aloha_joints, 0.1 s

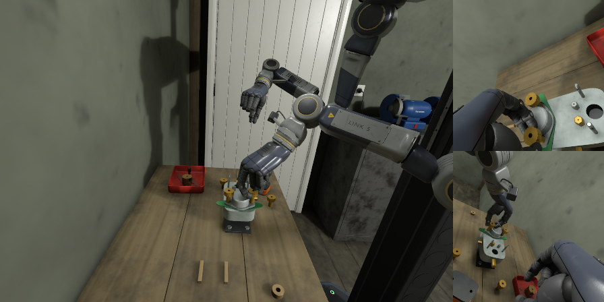R joints 42 12 -3 100 60 -110 -76, 396 -257 227, 16 27 -95, 48 82 31, 10, tips 15 29 125, 15 65 125, 6 43 74, -10 40 66, -21 39 59. L joints -41 6 1 93 -31 -80 59, 426 38 116, -1 0 -100, -95 -33 1, 18, tips 16 -31 124, 24 -64 125, 7 -63 125, -11 -43 56, -22 -42 51. Torso joints 785. Base. Camera 534 518 430, -6 -92 -39, -100 4 6
[-0.714, 0.107, 0.021, 1.629, -0.549, -1.399, 1.026, 0.18, 0.016, -0.031, 0.124, 0.024, -0.064, 0.125, 0.007, -0.063, 0.125, -0.011, -0.043, 0.056, -0.022, -0.042, 0.051, 0.741, 0.214, -0.048, 1.745, 1.045, -1.917, -1.332, 0.11, 0.015, 0.029, 0.125, 0.015, 0.065, 0.125, 0.006, 0.043, 0.074, -0.010, 0.040, 0.066, -0.021, 0.039, 0.059, 0.785, 0.000, 0.000, 0.000]

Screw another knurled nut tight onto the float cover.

[-0.626, 0.009, 0.063, 1.722, -0.312, -1.159, 0.524, 0.03, 0.016, -0.045, 0.120, 0.023, -0.057, 0.123, 0.006, -0.055, 0.122, -0.011, -0.043, 0.055, -0.022, -0.042, 0.051, 0.741, 0.215, -0.048, 1.745, 1.045, -1.917, -1.332, 0.11, 0.015, 0.028, 0.125, 0.015, 0.065, 0.125, 0.006, 0.044, 0.074, -0.010, 0.040, 0.066, -0.021, 0.038, 0.059, 0.785, 0.000, 0.000, 0.000]
